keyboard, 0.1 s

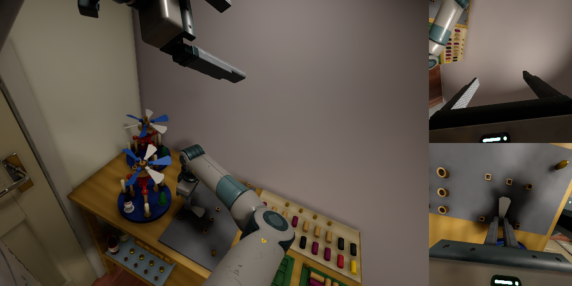R -7 769 544, 0 100 0, -38 0 -92, 14. L 38 106 416, 69 44 58, -24 -61 75, 128. Base. Camera 1610, 8 63 77, 99 -12 0

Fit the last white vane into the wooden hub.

R> d1 s1 x14
